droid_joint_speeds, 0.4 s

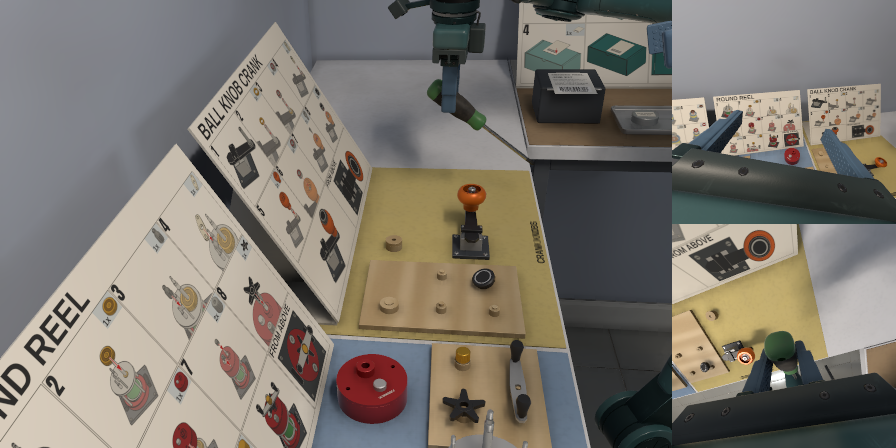R joints 78 67 -59 102 -91 109 59, 433 -372 164, 1 0 -100, -45 -89 -1, 32. L joints 70 47 -25 124 -119 76 17, 497 167 409, 85 -47 -24, -52 -82 -24, 110. Torso joints 365. Camera 799 538 546, -16 -84 -52, -97 22 -5

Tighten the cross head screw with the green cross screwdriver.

[-0.04, 0.16, 0.02, 0.36, -0.31, -0.26, 0.10, 0.72, 0.00, 0.00, 0.00, 0.00, 0.00, 0.00, 0.00, 0.00, 0.000]
